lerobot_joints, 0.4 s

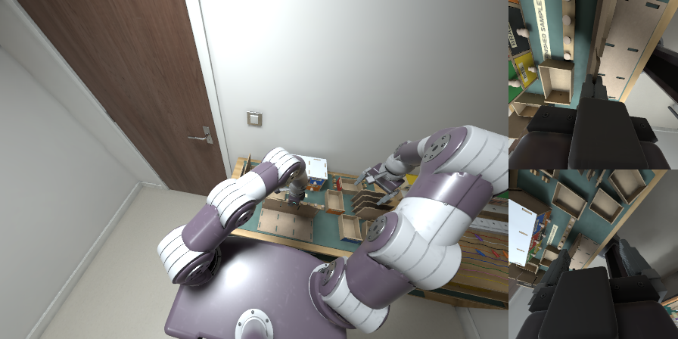R joints 26 28 12 97 0 44 21, 432 -370 365, -1 0 -100, -73 -69 0, 94. L joints -38 63 14 75 -1 28 -52, 428 -95 148, 0 0 -100, -100 1 0, 6. Torso joints 928. Base. Camera 15 14 965, 58 12 -81, 20 -98 0
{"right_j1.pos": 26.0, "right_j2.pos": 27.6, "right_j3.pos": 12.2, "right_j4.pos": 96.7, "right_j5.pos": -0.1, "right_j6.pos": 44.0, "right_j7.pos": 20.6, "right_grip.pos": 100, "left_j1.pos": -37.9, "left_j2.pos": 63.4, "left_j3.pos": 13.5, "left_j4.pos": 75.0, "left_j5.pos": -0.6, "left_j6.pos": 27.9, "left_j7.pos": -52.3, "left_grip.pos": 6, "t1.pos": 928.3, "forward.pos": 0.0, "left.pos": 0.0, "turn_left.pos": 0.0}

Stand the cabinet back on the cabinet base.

{"right_j1.pos": 26.0, "right_j2.pos": 27.6, "right_j3.pos": 12.2, "right_j4.pos": 96.7, "right_j5.pos": 0.0, "right_j6.pos": 44.0, "right_j7.pos": 20.6, "right_grip.pos": 100, "left_j1.pos": -43.5, "left_j2.pos": 68.5, "left_j3.pos": 10.2, "left_j4.pos": 67.3, "left_j5.pos": 0.3, "left_j6.pos": 33.6, "left_j7.pos": -46.7, "left_grip.pos": 0, "t1.pos": 928.2, "forward.pos": 0.1, "left.pos": 0.2, "turn_left.pos": 0.0}
